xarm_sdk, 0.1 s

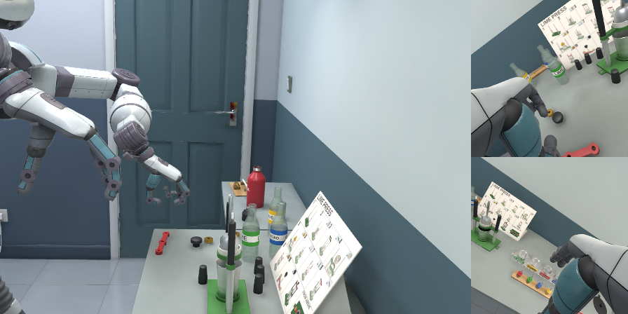R 432 -542 445, 0 0 -100, 100 0 0, 119, tips 21 -14 152, 30 130 154, 6 130 155. L 542 163 152, 1 0 -100, -100 -4 -1, 22, tips 24 -28 133, 25 -88 135, 9 -54 93. Base. Camera 658 -1318 702, 7 97 -25, 100 -6 4
right.set_servo_cartesian([431.9, -542.2, 444.9, 179.9, -0.1, 90.0])
right.set_gripper_position(850)
right.move_thumb(21.3, -13.5, 151.9)
right.move_index(30.0, 129.6, 153.6)
right.move_middle(5.7, 130.2, 154.5)
left.set_servo_cartesian([541.8, 163.4, 152.0, -179.3, 0.2, -87.8])
left.set_gripper_position(160)
left.move_thumb(24.0, -28.3, 133.5)
left.move_index(25.3, -88.4, 134.8)
left.move_middle(8.6, -53.9, 93.1)
base.move(0.0, 0.0, 0.0)

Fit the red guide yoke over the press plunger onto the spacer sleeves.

right.set_servo_cartesian([432.2, -542.3, 444.7, 180.0, 0.0, 90.0])
left.set_servo_cartesian([530.7, 187.8, 103.0, -179.3, 0.2, -91.8])
left.set_gripper_position(162)
left.move_thumb(24.0, -28.2, 133.5)
left.move_index(25.3, -88.7, 134.9)
left.move_middle(8.6, -53.8, 93.1)
base.move(0.1, 0.0, 0.0)
